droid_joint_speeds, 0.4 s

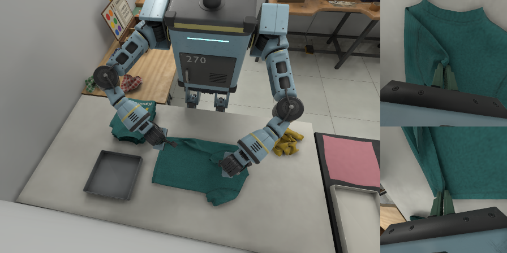R joints 89 30 -117 88 -80 69 -36, 381 -180 826, -34 0 -94, 94 -1 -34, 4. L joints 79 22 -97 65 93 -83 -47, 455 166 823, -35 -1 -94, 94 1 -35, 6. Torso joints 510. Base. Camera 801 77 1741, -50 -13 -86, -19 98 -3

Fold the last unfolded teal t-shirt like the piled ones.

[0.07, 0.06, -0.04, 0.17, -0.25, -0.16, 0.20, 0.79, 0.04, 0.09, -0.02, 0.22, -0.20, 0.18, 0.16, 0.78, 0.000, 0.000, 0.000, 0.000]
